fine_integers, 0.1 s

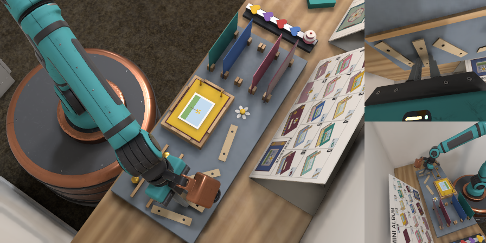R 499 -351 47, 47 -19 -86, 38 93 0, 19. Base. Camera 584 -568 1140, -11 36 -93, 98 17 -5
49855,-35119,4705,5032,25640,-1412,1881,0,0,0

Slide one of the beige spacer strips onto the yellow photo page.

50058,-30528,6776,5065,25637,-1248,0,-4,-6,-1
